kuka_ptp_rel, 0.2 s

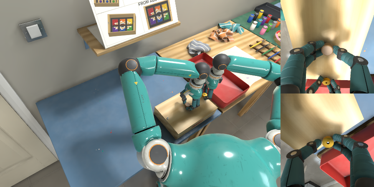R joints 124 62 -69 113 104 -96 85, 458 -102 84, 1 0 -100, 100 -9 1, 25, tips 0 -22 146, 12 21 147, -12 21 146. L joints 143 49 -87 113 -65 83 121, 394 10 87, -3 2 -100, 88 48 -1, 18, tips 0 20 144, 12 -15 146, -12 -15 146. Torso joints 312. Base. Camera -139 320 862, 62 -8 -78, -8 -100 3

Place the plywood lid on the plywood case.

R: PTP_REL {A1 -1.23, A2 -0.05, A3 1.41, A4 0.07, A5 -0.57, A6 -0.58, A7 -13.46}
L: GRIP(2.9)
